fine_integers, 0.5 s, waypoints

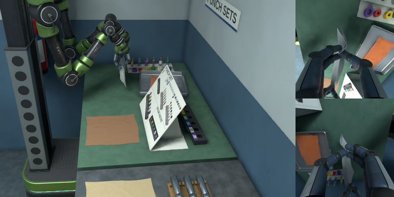R 456 -45 1017, 3 0 -100, -100 3 -3, 0, tips 0 -2 141, 12 9 144, -12 9 146. L 466 135 1016, 3 0 -100, 99 14 3, 0, tips 0 -3 141, 12 -15 145, -12 -15 145. Base. Camera 410 -1687 1798, 11 85 -52, 99 -10 4
45589,-4494,101695,-21688,22445,-350,0,0,-220,14137,1151,908,14405,-1152,916,14555,46554,13504,101569,20479,23517,359,0,0,-337,14115,1152,-1534,14522,-1152,-1456,14467,0,0,0

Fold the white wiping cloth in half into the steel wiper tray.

48906,-3873,102072,-21486,22462,-550,0,0,1165,13332,1151,-38,14000,-1152,-597,13884,50071,14208,101962,20498,23336,513,0,0,-1648,13295,1151,-103,13976,-1151,-159,13954,-4,-4,1
